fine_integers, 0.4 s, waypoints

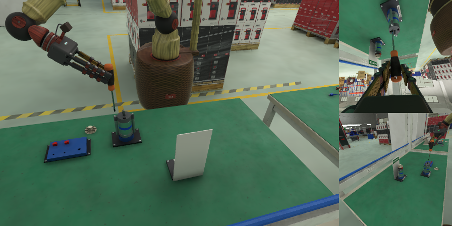R 512 -325 325, 15 82 -54, -98 22 5, 33. Base. Camera 1233 -266 677, -77 20 -60, 22 98 4
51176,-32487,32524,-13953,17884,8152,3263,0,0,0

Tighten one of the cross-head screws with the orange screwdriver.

51059,-32708,30345,-14034,17836,8212,2064,1,-1,0
